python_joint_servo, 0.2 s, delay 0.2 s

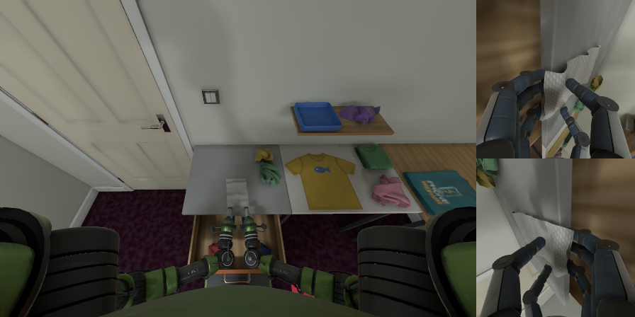R joints -68 -25 89 -103 -65 -56, 357 -40 812, 76 13 -64, -64 -1 -76, 31, tips 0 -24 145, 12 23 147, -12 23 146. L joints -70 -24 88 -102 -68 -57, 356 36 811, 76 -11 -64, 64 1 77, 30, tips 0 24 145, 12 -23 147, -12 -23 147. Torso joints 698. Base. Head 0 55. Camera 103 0 1693, 57 0 -82, 0 -100 0
right.servo_j([-1.185, -0.444, 1.559, -1.805, -1.134, -0.982])
right.gripper.move(0.031)
right.move_thumb(0.000, -0.024, 0.145)
right.move_index(0.012, 0.023, 0.147)
right.move_middle(-0.012, 0.023, 0.146)
left.servo_j([-1.214, -0.425, 1.544, -1.777, -1.182, -1.002])
left.gripper.move(0.030)
left.move_thumb(0.000, 0.024, 0.145)
left.move_index(0.012, -0.023, 0.147)
left.move_middle(-0.012, -0.023, 0.147)
torso.move(0.698)
base.move(0.000, 0.000, 0.000)
head.move(-0.001, 0.959)

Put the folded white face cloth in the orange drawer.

right.servo_j([-1.194, -0.447, 1.563, -1.800, -1.142, -0.986])
right.gripper.move(0.020)
right.move_thumb(0.000, -0.020, 0.145)
right.move_index(0.012, 0.017, 0.147)
right.move_middle(-0.012, 0.018, 0.146)
left.servo_j([-1.241, -0.430, 1.550, -1.763, -1.206, -1.007])
left.move_thumb(0.000, 0.023, 0.145)
